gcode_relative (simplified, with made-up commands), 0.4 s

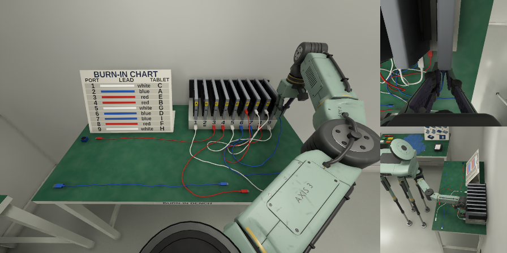R 765 -394 940, 0 0 -100, 1 -100 0, 11. Base. Head 0 43. Camera 239 0 1352, 73 0 -69, 0 -100 0

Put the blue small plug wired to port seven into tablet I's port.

G91 G1 X12.9 Y-0.8 Z-0.4 A0.0 B0.0 C0.0 S0.0
